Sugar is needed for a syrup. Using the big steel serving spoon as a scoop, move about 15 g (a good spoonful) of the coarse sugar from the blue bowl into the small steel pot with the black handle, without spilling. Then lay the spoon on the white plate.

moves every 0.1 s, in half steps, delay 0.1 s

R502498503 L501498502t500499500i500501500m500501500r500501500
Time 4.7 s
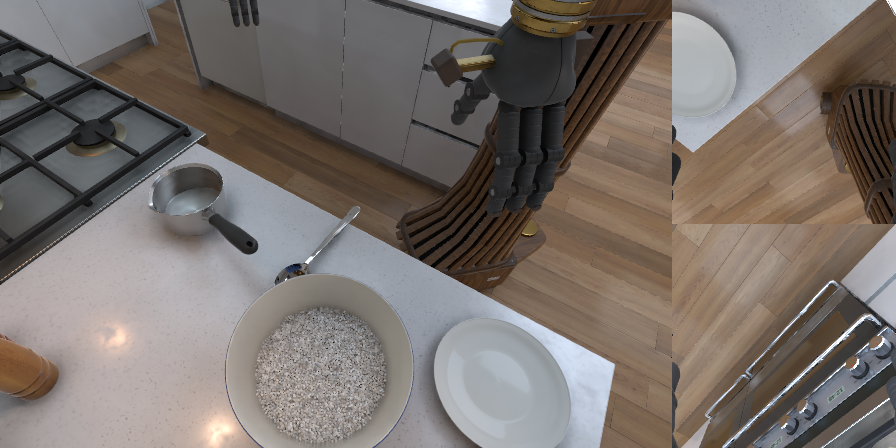C552 R450599504500600500519500402126t500425645i523574647m500574647r477574647e530569519 L548570335500600500481500598126t500576645i523426647m500426647r477426647e632496331

L501502502501494502500t500491500i500509500m500509500r500509500
L498508504504486502500t500488500i500512500m500512500r500512500
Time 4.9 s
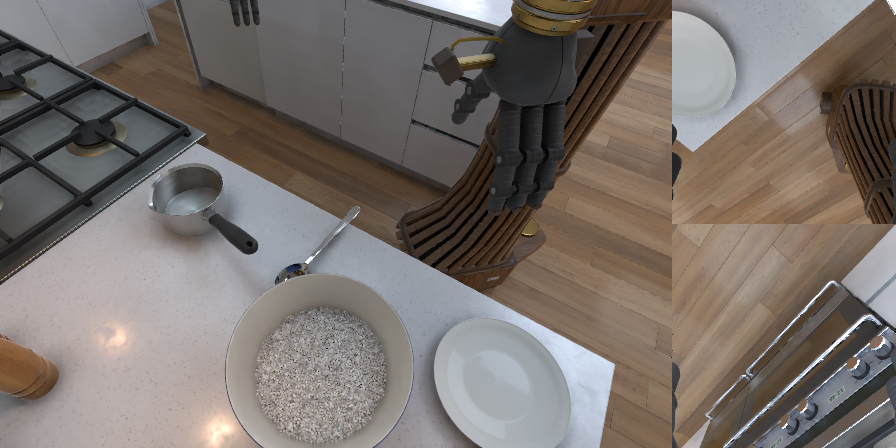C552 R450599504500600500519500402126t500425645i523574647m500574647r477574647e529568519 L548570335500600500479500598126t500573645i523429647m500429647r477429647e633497331

R501500497 L497518509508472502500t500489500i500511500m500511500r500511500
L496528512511456502500t500492500i500511500m500511500r500511500
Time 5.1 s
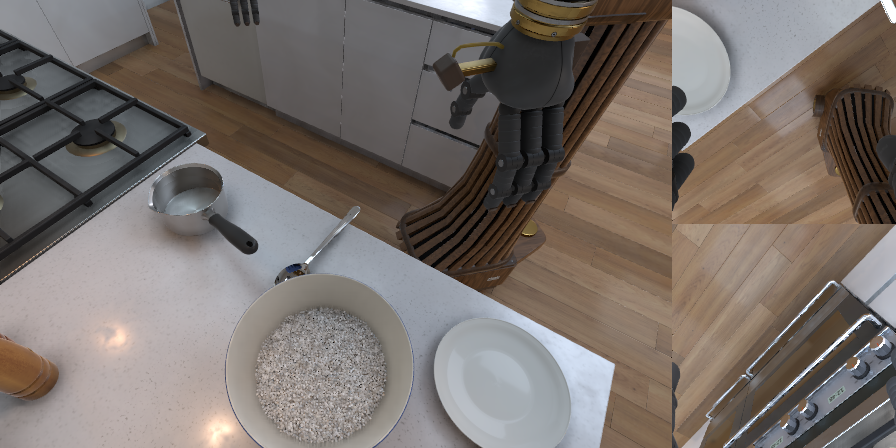C552 R450599504500600500519500402126t500425645i523574647m500574647r477574647e529568519 L547572336499600503469497595109t500565645i523438647m500438647r477438647e633498330

L495534518514446503500t500493500i500511500m500511500r500511500
L492534520517444503500t500494500i500511500m500511500r500511500
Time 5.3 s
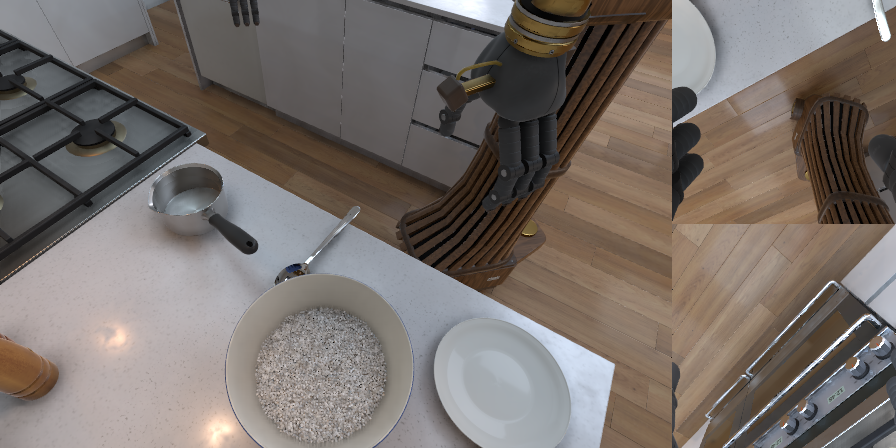C552 R450599504500600500519500402126t500425645i523574647m500574647r477574647e529569519 L547576338496600508451491586098t500561646i523445647m500445647r477445647e633504329

L492536520518444502500t500494500i500511500m500511500r500511500
L489538519519444500500t500493499i500511500m500511500r500511500
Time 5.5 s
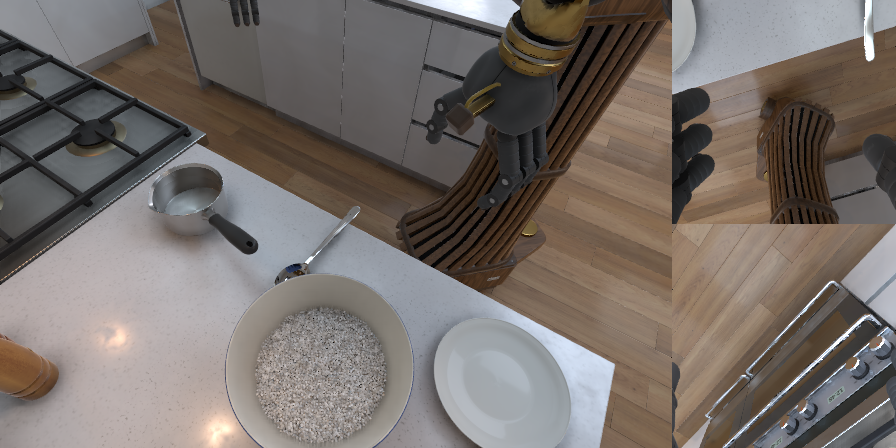C552 R450599504500600500519500402126t500425645i523574647m500574647r477574647e530569519 L546580341493599514433485573089t500558646i523451647m500451647r477451647e635511328

L488536518519444500500t500492499i500511500m500511500r500511500
L488534518518448498500t500491500i500512500m500512500r500512500e507532496
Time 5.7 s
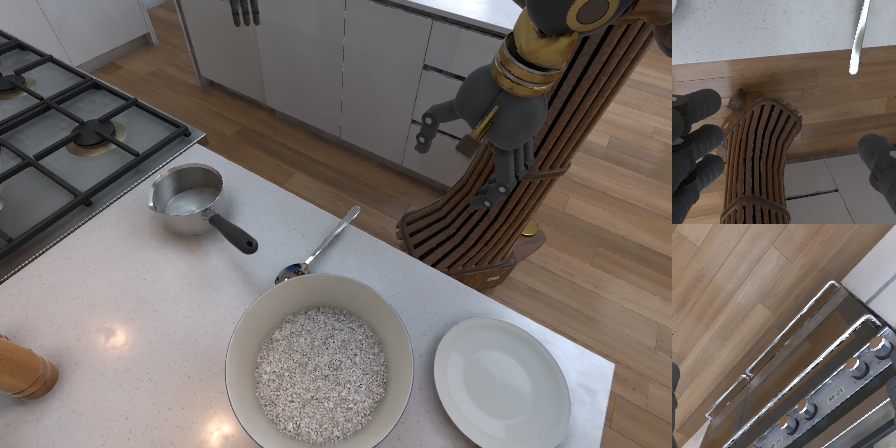C552 R450599503500600500519500402126t500425645i523574647m500574647r477574647e530568519 L544584342490598519419481555077t500553645i523458647m500458647r477458647e635514328

L489534519521450499500t500490500i500512500m500512500r500512500e506556498
L489530517519452497500t500489500i500512500m500512500r500512500e513586501
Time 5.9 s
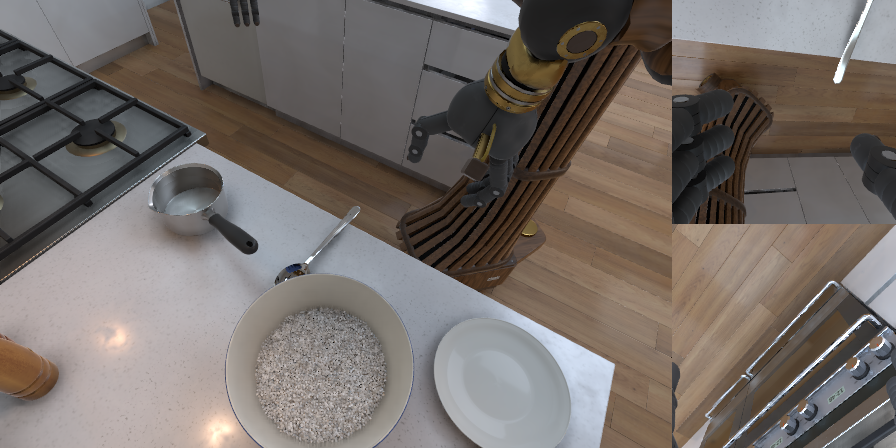C552 R450599504500600500519500402126t500425645i523574647m500574647r477574647e530568519 L543588345487596524410478537065t500548645i523465647m500465647r477465647e636519328

L489530517521452496500t500490500i500512500m500512500r500512500
L491532515523452495500t500489500i500506500m500506500r500506500
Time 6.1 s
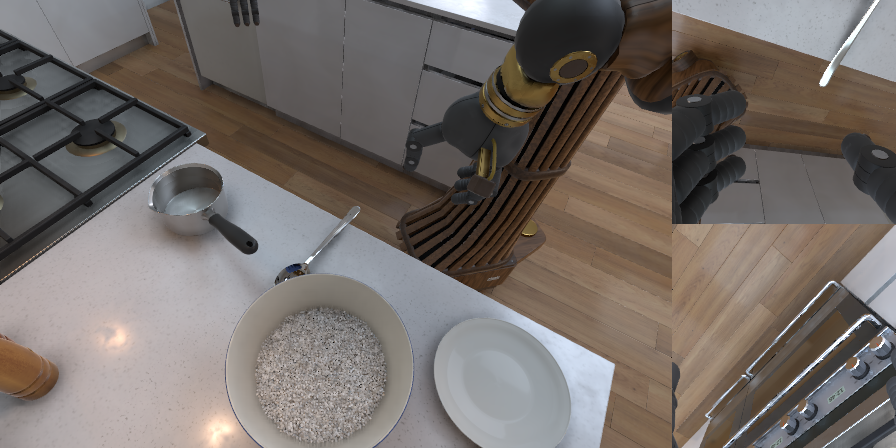C552 R450599503500600500519500402126t500425645i523574647m500574647r477574647e530569519 L541591347483594529404477518052t500542645i523472647m500472647r477472647e637527328

L489530517523454495500t500488500i500506500m500506500r500506500
L488528518523454495500t500488500
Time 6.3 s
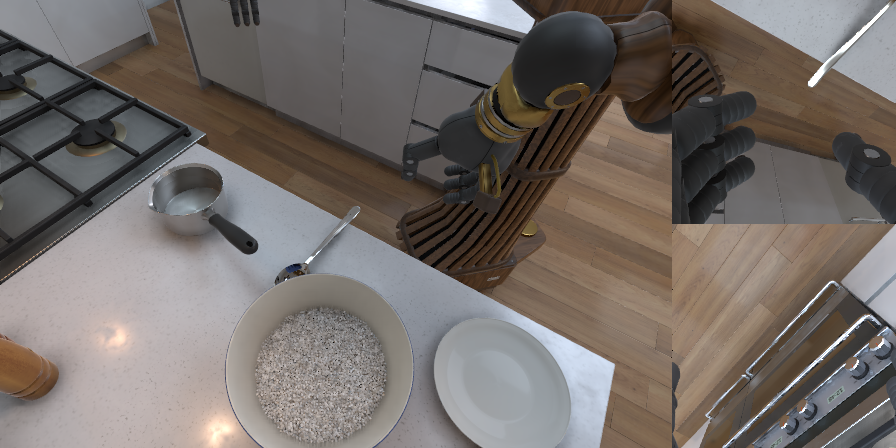C552 R450599503500600500519500402126t500425645i523574647m500574647r477574647e530569519 L540595348479592534402479498043t500536645i523475647m500475647r477475647e637527328

L490528518523454492500t500488500
L491528515525454491500t500495499i500504499m500504499r500504499
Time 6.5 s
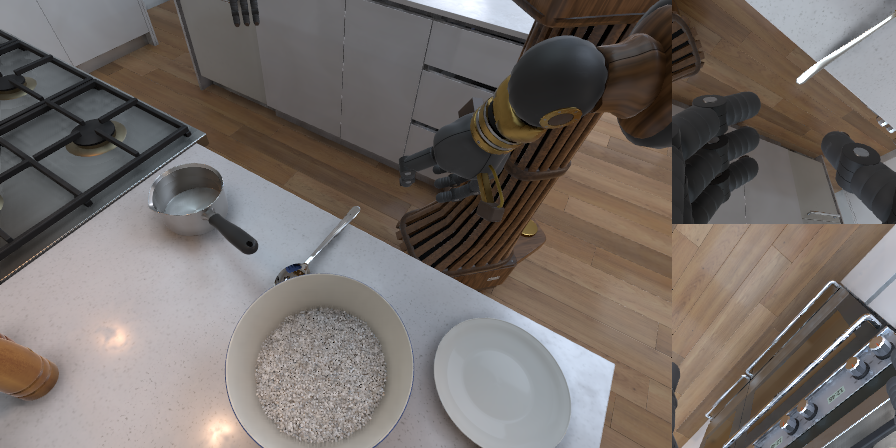C552 R450599504500600500519500402126t500425645i523574647m500574647r477574647e530569519 L539598351476589539404483479034t500529646i523478647m500478647r477478647e638531328

L488528515526454492500t500486496i500508498m500508498r500508498
L489528517525454491500t500495498i500501499m500501499r500501499
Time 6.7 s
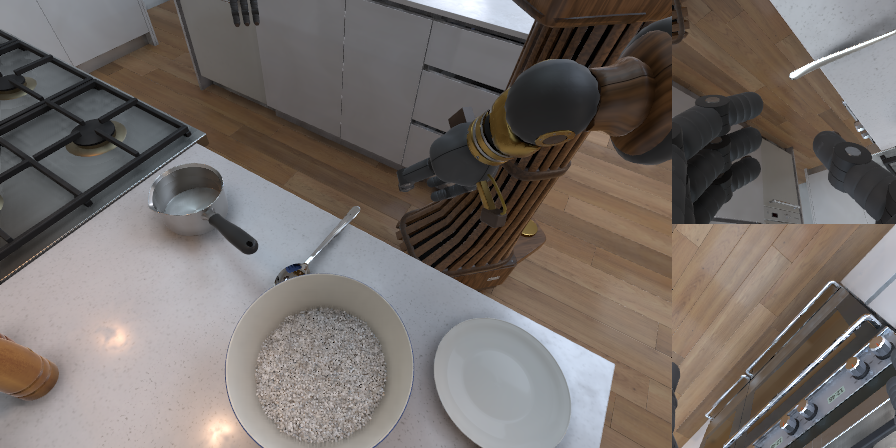C552 R450599503500600500519500402126t500425645i523574647m500574647r477574647e530569519 L537601352471586543409489460026t500525644i523481646m500481646r477481646e639535329

L490526518527454490500t500499500i500497500m500497500r500497500
L489526517527454490500
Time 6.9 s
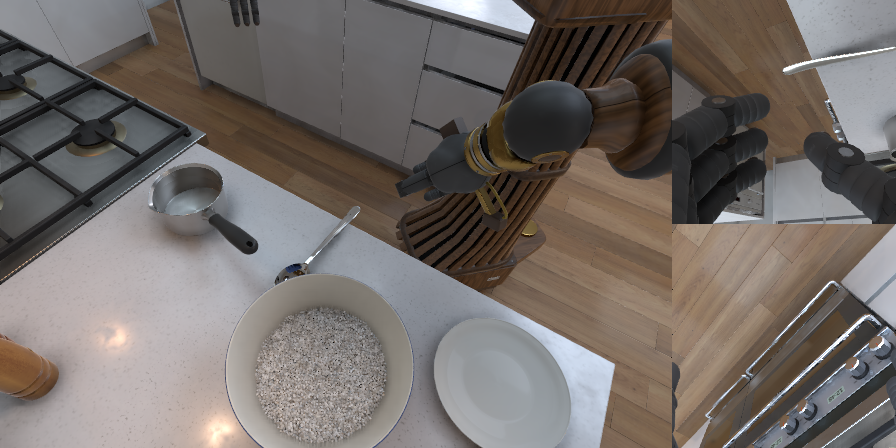C552 R450599503500600500519500402126t500425645i523574647m500574647r477574647e530569519 L536604354466582546417498444023t500522643i523481646m500481646r477481646e640538330

L489526517526456488500
L489526517527458487500t500501501
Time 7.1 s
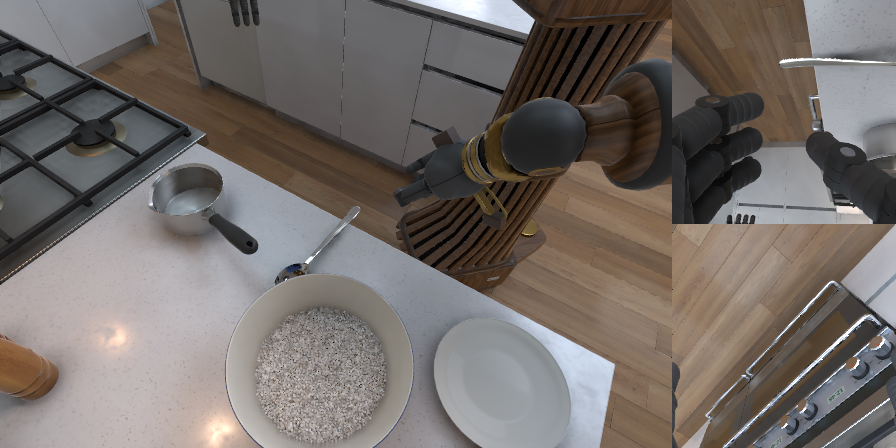C552 R450599504500600500519500402126t500425645i523574647m500574647r477574647e530569519 L535607356462579548428508431027t500523644i523479646m500479646r477479646e641543331

L488526515528458489500
L488528515527456487500
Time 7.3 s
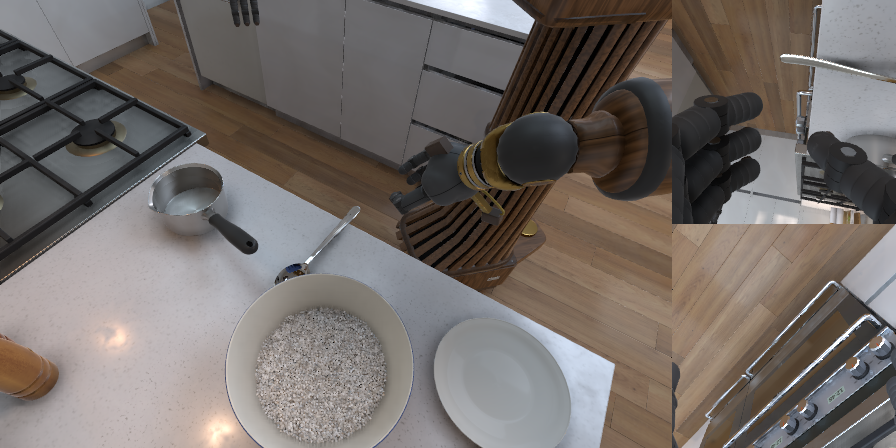C552 R450599504500600500519500402126t500425645i523574647m500574647r477574647e530569519 L533610358458576550441519421028t500524645i523478646m500478646r477478646e642548333

L489528517529458486500
L489526517529458486500
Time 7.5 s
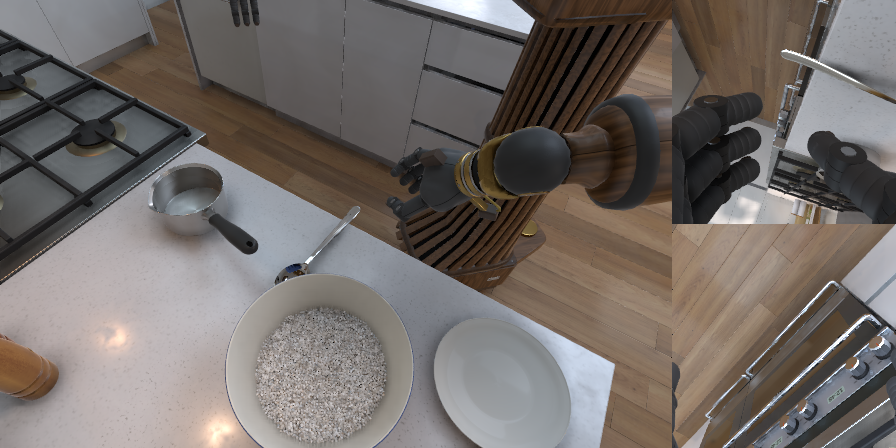C552 R450599503500600500519500402126t500425645i523574647m500574647r477574647e529569519 L532613360454572551456531416028t500524645i523478646m500478646r477478646e643553335

L488526515529460486500
L487526516529460486500
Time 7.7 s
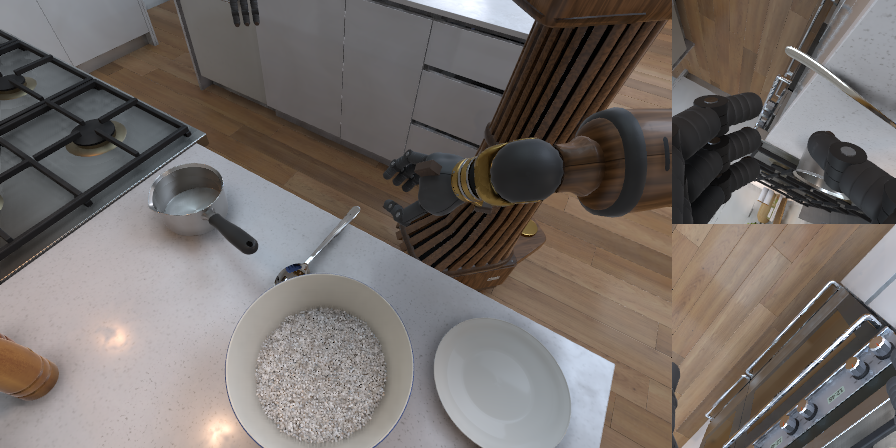C552 R450599504500600500519500402126t500425645i523574647m500574647r477574647e529569519 L531616361449569551472543414028t500524645i523478646m500478646r477478646e644558337

L487526516529460486500
L487526516531460485500
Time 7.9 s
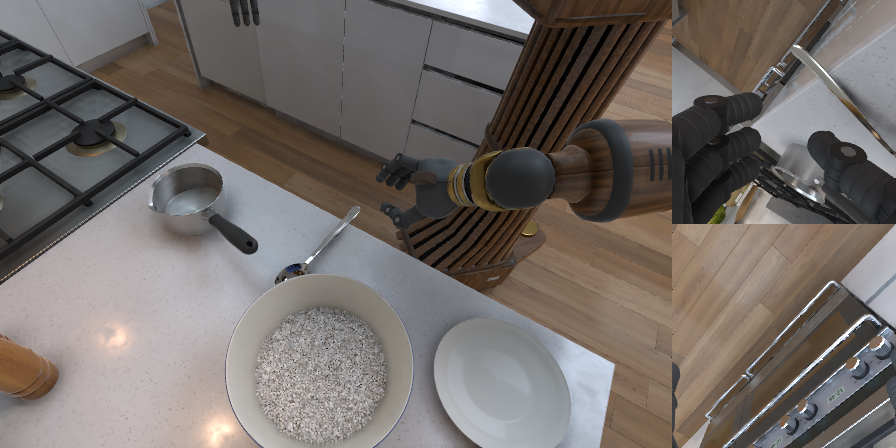C552 R450599504500600500519500402126t500425645i523574647m500574647r477574647e530569519 L529619363445566551488554417028t500524645i523478646m500478646r477478646e645564340

L488528515531462485500
L487528516531462485500
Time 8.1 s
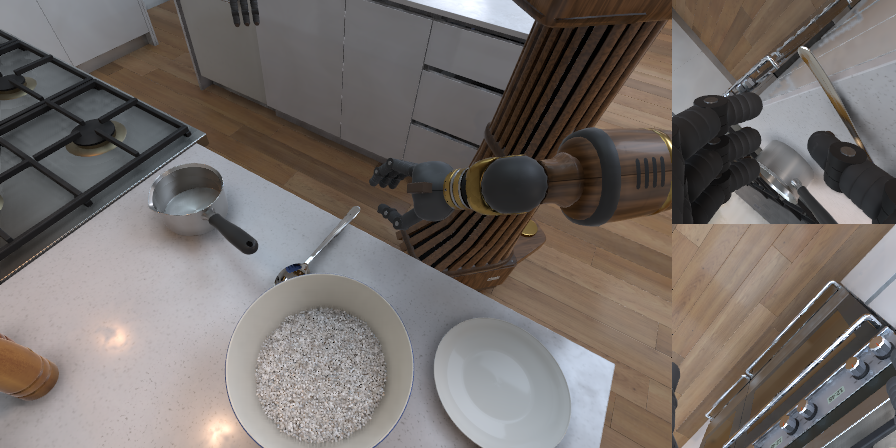C552 R450599504500600500519500402126t500425645i523574647m500574647r477574647e530569519 L527622365442564550504564423028t500524645i523478646m500478646r477478646e645569344

L487528516531462485500
L488526515532462486500
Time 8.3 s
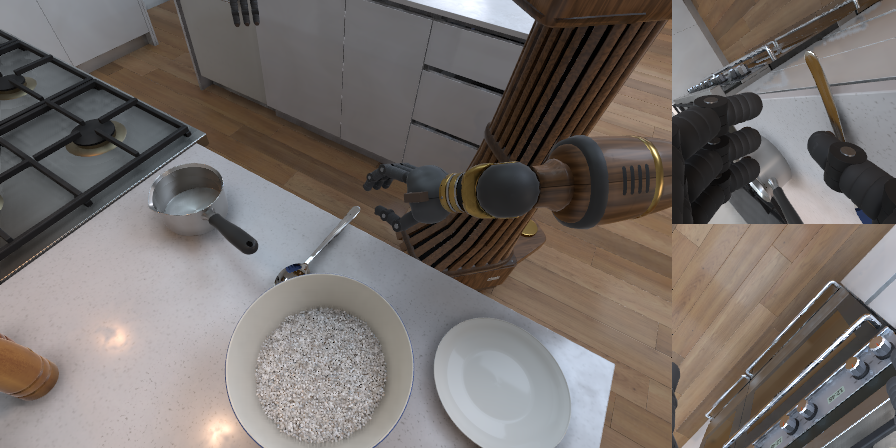C552 R450599504500600500519500402126t500425645i523574647m500574647r477574647e530569519 L526626367438561549519572433028t500524645i523478646m500478646r477478646e645574347

L488526515532462486500
L490528514532464486500
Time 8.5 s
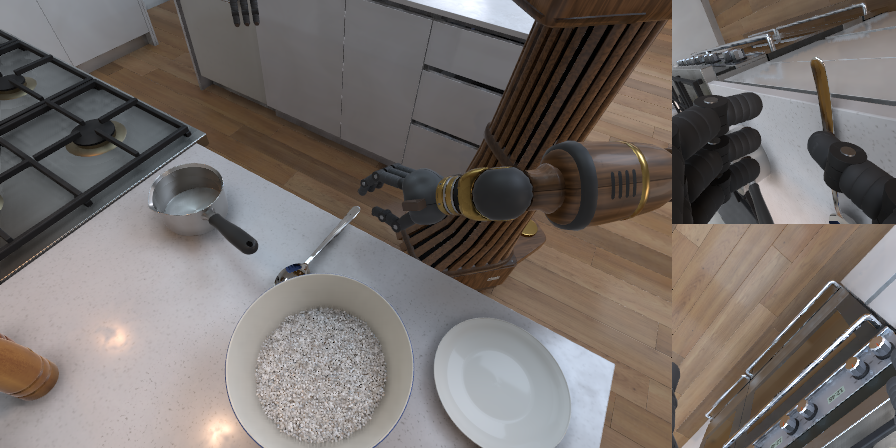C552 R450599504500600500519500402126t500425645i523574647m500574647r477574647e530569519 L524629368434559547532578447028t500524645i523478646m500478646r477478646e646578351

L490522511527470490500
L494514509517480493500
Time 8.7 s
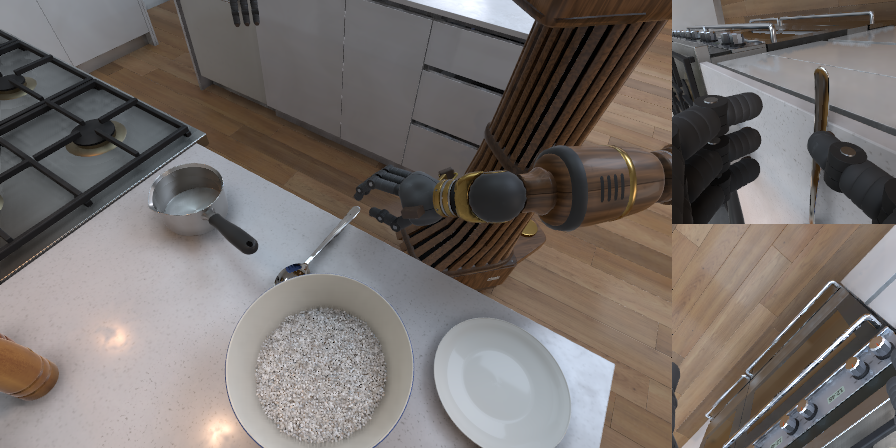C552 R450599504500600500519500402126t500425645i523574647m500574647r477574647e530569519 L523631369431556545541582460028t500524645i523478646m500478646r477478646e646581354

L498508504509490496500
L500502500503496498500
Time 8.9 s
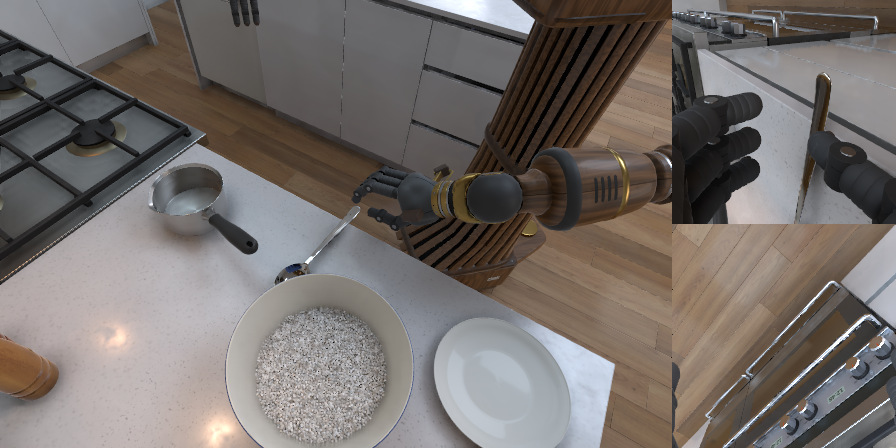C552 R450599504500600500519500402126t500425645i523574647m500574647r477574647e530569519 L522632370430556545544583465028t500524645i523478646m500478646r477478646e647583355

L500498500
hold
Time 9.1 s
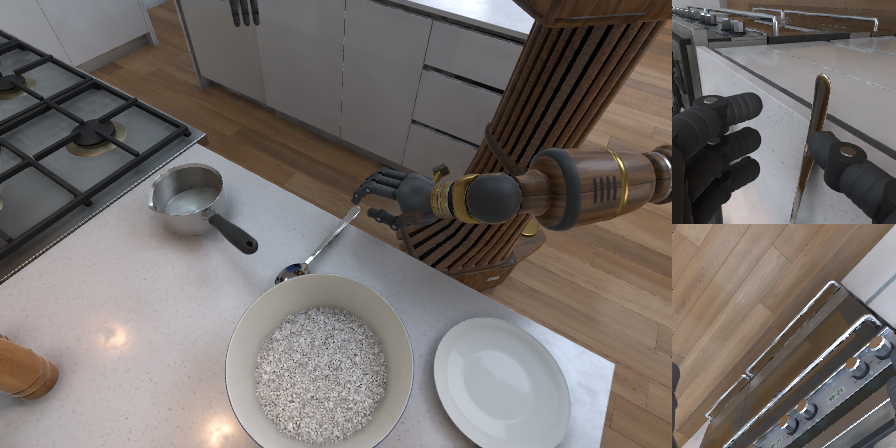C552 R450599504500600500519500402126t500425645i523574647m500574647r477574647e530569519 L522632370430556544544583465028t500524645i523478646m500478646r477478646e647583355

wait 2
L500506500501500502500t500497500i500503501m500503501r500503501
L498516501503500505500t500493498i500502500m500502500r500502500
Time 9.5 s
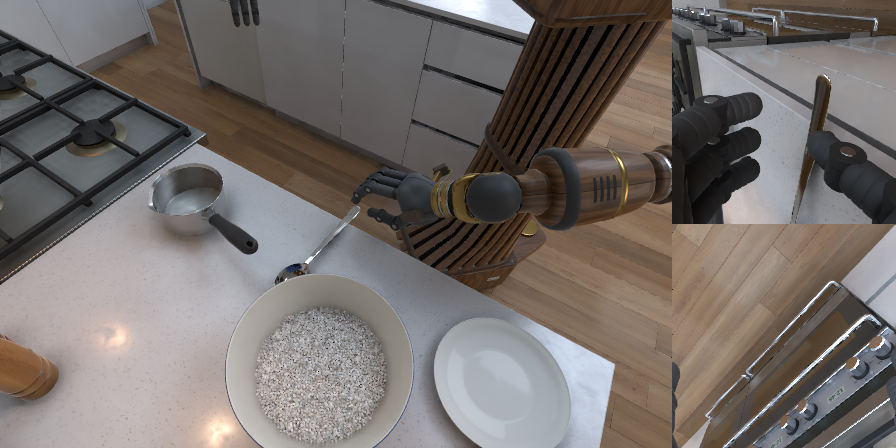C552 R450599504500600500519500402126t500425645i523574647m500574647r477574647e530569519 L522632370430556544544583465028t500524645i523478646m500478646r477478646e647583356

L495528503505500508500t500497500i500502500m500502500r500502500
L495540503507500510500t500493498i500504499m500504499r500504499
